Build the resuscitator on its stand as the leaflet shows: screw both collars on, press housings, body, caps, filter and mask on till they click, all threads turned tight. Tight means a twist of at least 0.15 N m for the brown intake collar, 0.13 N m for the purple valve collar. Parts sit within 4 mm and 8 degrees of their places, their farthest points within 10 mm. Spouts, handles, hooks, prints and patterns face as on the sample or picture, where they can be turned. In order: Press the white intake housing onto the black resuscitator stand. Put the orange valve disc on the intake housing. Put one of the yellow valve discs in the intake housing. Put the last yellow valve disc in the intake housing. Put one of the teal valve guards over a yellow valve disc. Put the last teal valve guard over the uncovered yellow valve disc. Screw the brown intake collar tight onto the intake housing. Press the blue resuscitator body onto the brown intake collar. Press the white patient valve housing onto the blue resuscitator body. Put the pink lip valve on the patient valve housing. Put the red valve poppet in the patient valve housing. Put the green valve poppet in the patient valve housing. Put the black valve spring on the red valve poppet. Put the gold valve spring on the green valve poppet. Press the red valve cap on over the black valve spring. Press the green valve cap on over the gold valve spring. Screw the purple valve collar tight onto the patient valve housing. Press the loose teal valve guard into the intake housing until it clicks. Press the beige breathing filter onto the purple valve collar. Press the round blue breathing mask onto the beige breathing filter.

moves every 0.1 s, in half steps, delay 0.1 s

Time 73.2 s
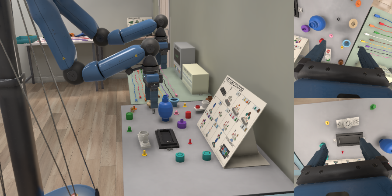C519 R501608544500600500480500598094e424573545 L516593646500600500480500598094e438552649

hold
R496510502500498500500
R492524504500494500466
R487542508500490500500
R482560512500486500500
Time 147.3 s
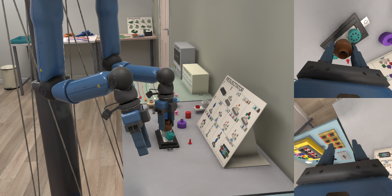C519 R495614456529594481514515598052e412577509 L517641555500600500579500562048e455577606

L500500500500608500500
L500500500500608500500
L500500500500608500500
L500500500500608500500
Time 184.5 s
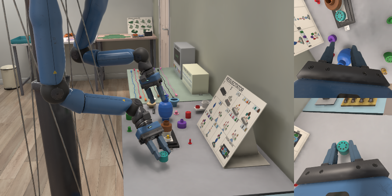C519 R511642495549557434416508446034e416577501 L509622588533594490415534541048e414567620

R495532497481496504500
R497538498
R498536499
R500522500500500500500
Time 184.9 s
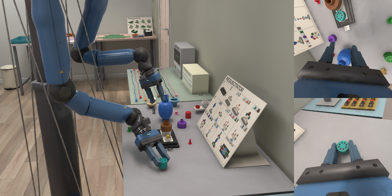C519 R510649495549550429418500443034e421577504 L509622588533594490415534541048e414567620

hold
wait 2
R500498500500500500513
hold
R500500500
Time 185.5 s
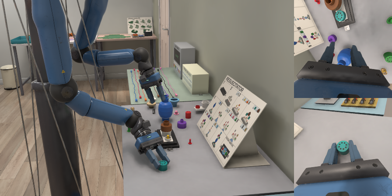C519 R510651495550550429418500443034e423577505 L509622588533594490415534541048e414567620

hold
hold
hold
hold
R496494507
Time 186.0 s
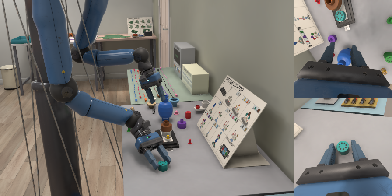C519 R510651495550550429418500443047e423577505 L509622588533594490415534541048e414567620

R491488513
R490480515
R489470512
R494466506
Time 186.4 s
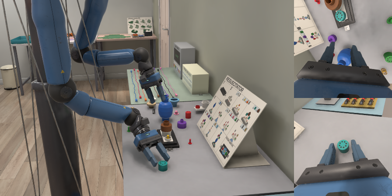C519 R509649497550550429418500443047e421577504 L509622588533594490415534541048e414567620

R499468502
R500480500
hold
hold
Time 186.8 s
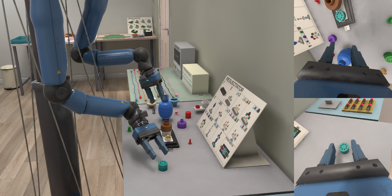C519 R508642498549550429418500443047e418577502 L509622588533594490415534541048e414567620

hold
R502496497504502501500
R503490495512504501500
R504492491518506502500
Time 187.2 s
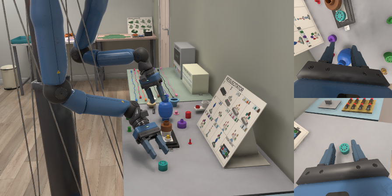C519 R509642498549552430417501444047e418577502 L509622588533594489415534541048e414567620

R505496489522506503500
R505500489528510505500
R506502492530512506500
R503502495530512506500
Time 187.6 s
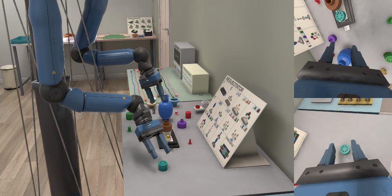C519 R510641495542566438414509450047e415577501 L509622588533594490415534541048e414567620

R502504497532514507500
R501506498532514507500
R500504500532514507500
R500504500530516509500
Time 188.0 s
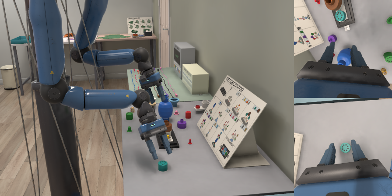C519 R510642495533581452409515462047e415577502 L509622588533594489415534541048e414567620

R499506502529518510500
R498506503529516510500
R499504504528516509500
R499504502527518511500
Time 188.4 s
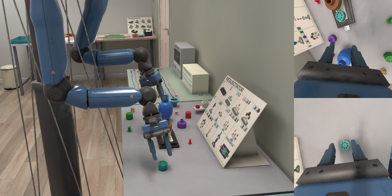C519 R510643495522593469404515478047e418577503 L509622588533594489415534541048e414567620

R496506502527518514500
R498504503527518514500
R498504503524518514500
R499504502521516512500
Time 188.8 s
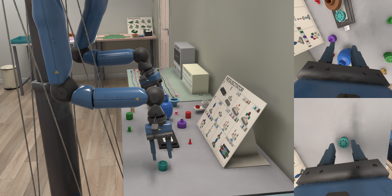C519 R509645496509599487401508494047e424577504 L509622588533594490415534541048e414567620

R500506500519514511500
R500508500513510509500
R500510500508506506500
R500506500
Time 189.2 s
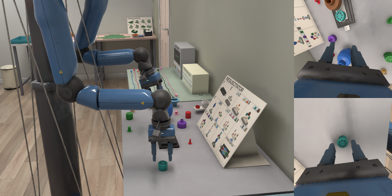C519 R509646496501600499400501504047e429577503 L509622588533594490415534541048e414567620

R498502499502500501500
hold
R500498500
R500502500
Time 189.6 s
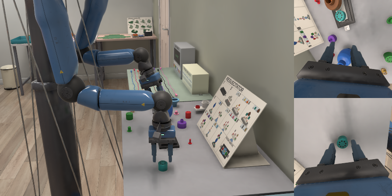C519 R509647496500600500400500505047e430577503 L509622588533594490415534541048e414567620

R502514501
R504526501
R503532499
R500530500
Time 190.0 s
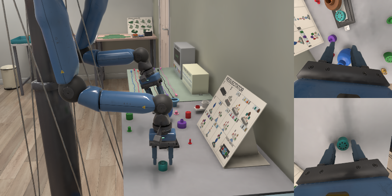C519 R510651496500600500400500505047e431577503 L509622588533594490415534541048e414567620

R500518500
R500506500
hold
hold
R500500500500502500460
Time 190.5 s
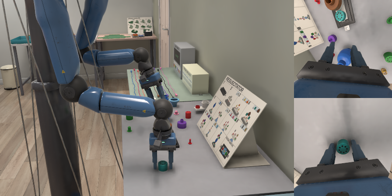C519 R510654496500600500400500505047e432577503 L509622588533594490415534541048e414567620

R500500500500502500460
R500498500500500500460
R500498500500500500460
R500500500500500500490
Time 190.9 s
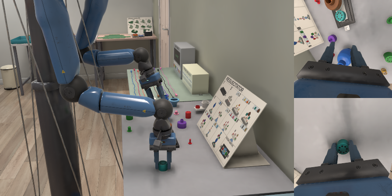C519 R510654496500600500400500505034e432577503 L509622588533594490415534541048e414567620

R500500500500500500490
R500500500500500500490
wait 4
R497486498500502500500
R493474496500506500500
R486472488500512500500
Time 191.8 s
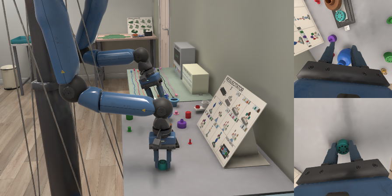C519 R509652495500600500400500507034e432577503 L509622588533594490415534541048e414567620

R476472482500520500500
R468462476499526502500
R467454473499528502500
R467456473500528500500
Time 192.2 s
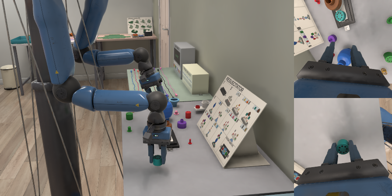C519 R504645491500600500403500523034e426577503 L509622588533594489415534541048e414567620

R468462476500526500500
R476468482499522502500
R483476486499516502500
R491486492500508500500
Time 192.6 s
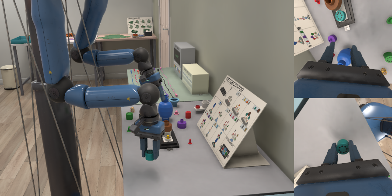C519 R498636486500600500409500541034e420577504 L509622588533594489415534541048e414567620

hold
hold
B500500501
B500500508
R500500500 B500500520
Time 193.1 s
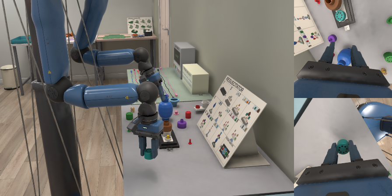C519 R497635486500600500409500542034e419577504 L509622588533594490415534540048e414567620

B500500535
B500500547
B500500557
B500500565
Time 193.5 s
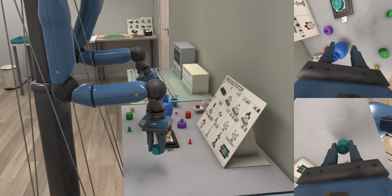C519 R506636496500600500405500531034e425577504 L505622599534594494411534530048e408567619

B500500570
B500500571
B500500568
B500500562
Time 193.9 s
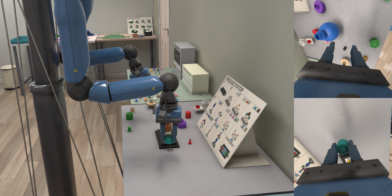C519 R518635516500600500400500510034e437577507 L495622617534594501407534510048e397567615

B500500555
B500500545
B500500532
B500500517
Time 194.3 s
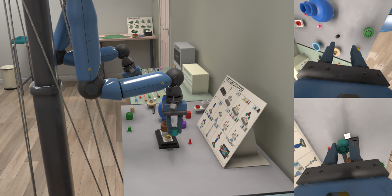C519 R524635532500600500400500494034e446577511 L486622628534594506406534495048e387567611

hold
hold
R492502509 B500500500
R483504522
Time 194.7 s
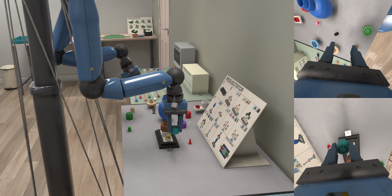C519 R524636534500600500400500492034e447577512 L484622629534594507406534494048e386567610

R473506533500498500500
R471506536
R478510529
R490516518
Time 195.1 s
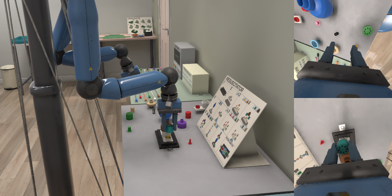C519 R519637541500600499400500491034e445577510 L484622629534594507406534493048e386567610

R497512508
hold
hold
hold
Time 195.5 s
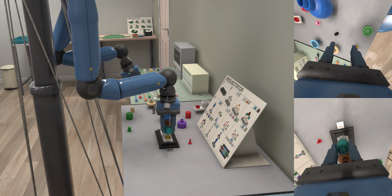C519 R518639543500600500400500491034e445577510 L484622629534594507406534493048e386567610

R498500506
R499500512
R500502507
R502506501
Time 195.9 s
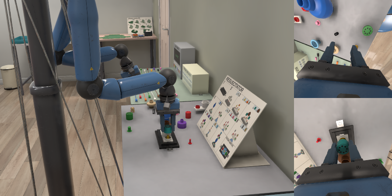C519 R518639544500600500400500491034e445577510 L484622629534594507406534493048e386567610

R500514500
R500522500
R500524500
R500524500
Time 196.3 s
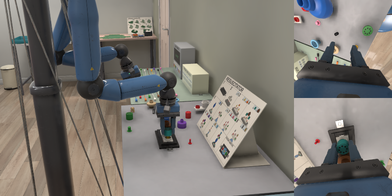C519 R518643544500600500400500491034e445577510 L484622629534594507406534493048e386567610

R500524500
R500524500
R500524500
R500524500
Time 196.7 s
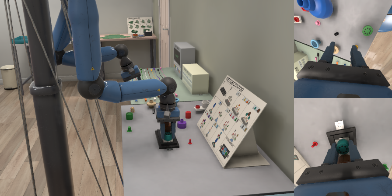C519 R518648544500600500400500491034e446577511 L484622629534594507406534493048e386567610

R500530500
R498540499
R498542499
hold
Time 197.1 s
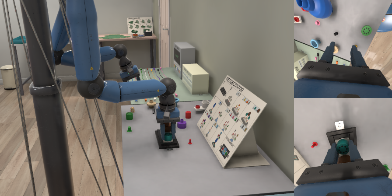C519 R518649544501600500400501491034e447577511 L483622629534594507406535494048e386566610

hold
hold
R498520499
R498508499
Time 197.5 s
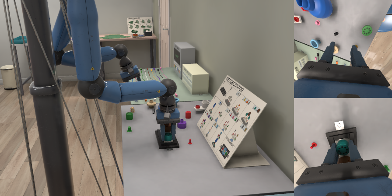C519 R518650544500600500400500491034e447577511 L484622629534594507406534493048e386567610

R500500500
R500496500
hold
R500494500
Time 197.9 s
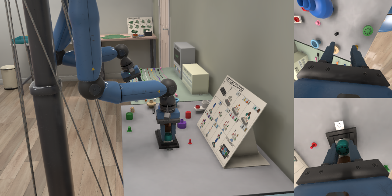C519 R518650544500600500400500491034e446577511 L484622629534594507406534493048e386567610

hold
hold
R500494500500500500510
R500494500500500500506
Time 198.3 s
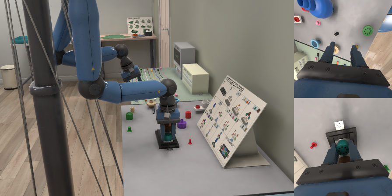C519 R518650544500600500400500491034e446577511 L484622629534594507406534493048e386567610

hold
hold
L501500498
R498490499 L511500495503504502500
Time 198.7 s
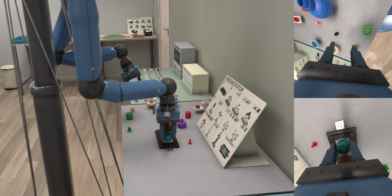C519 R518649544500600500400500491040e446577511 L484622629534594507406534493048e386567610

R498478499 L521498490508510503500
R500472500 L535494485511516505500
R503470495 L543494479516522508500
R512472475 L552492473518524510500
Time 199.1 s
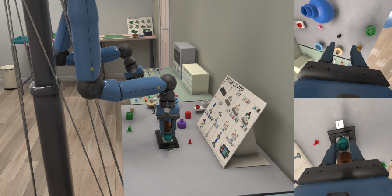C519 R518644544500600500400500491040e446577511 L490621626532594511405531505048e390569615

R521478451 L559490470518526512500
R529480433 L562490469520528513500
R535478420 L563492468520528513500
R537476417 L563492468517528514500
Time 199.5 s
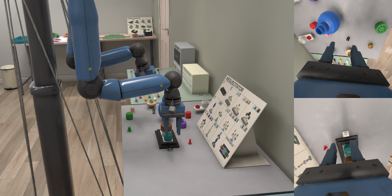C519 R523639532500600500400500491040e445577511 L503619620526595519406520528048e407575621

R536476418 L559492470517528514500
R534478424 L551492474515524513500
R532480432 L543492479512520511500
R525484445 L533496484509516508500
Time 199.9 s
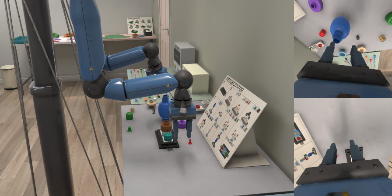C519 R531633515500600500400500491040e450577512 L516618614520594526412505548048e426577618

R518486459 L519502489506512506500
R508492477 L508502496
R503496492500500500500 L503500499
L500500500500500500500
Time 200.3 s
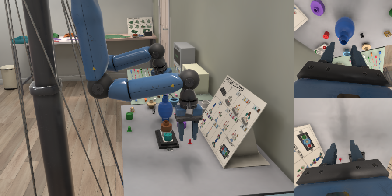C519 R534631507500600500400500491040e454577512 L520618612519594529416500554048e433577616

R499500502
hold
hold
L500510500
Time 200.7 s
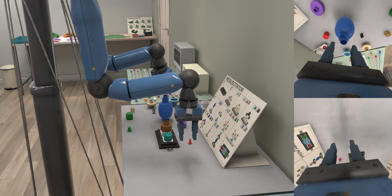C519 R534631507500600500400500491040e455577512 L520618612519594529416500554048e433577616

L500524500
L499534502
L500538500
L500534500
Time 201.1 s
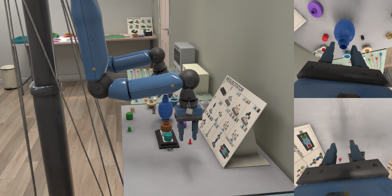C519 R534631507500600500400500491040e455577512 L520624612518594529416500554048e432577617

L498524499
L498514499
L500506500
hold
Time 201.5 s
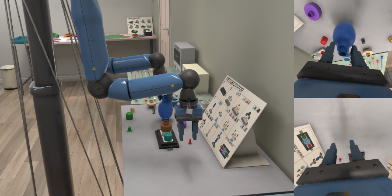C519 R534631507500600500400500491040e455577512 L520628611519594529416500554048e432577617

hold
L500500500500500500494
hold
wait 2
L500498500500500500494
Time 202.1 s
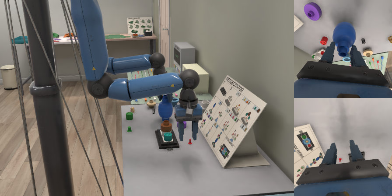C519 R534631507500600500400500491040e455577512 L520629612519594529416500554042e432577617

hold
L499500502500500500494
hold
L500500500500500500494
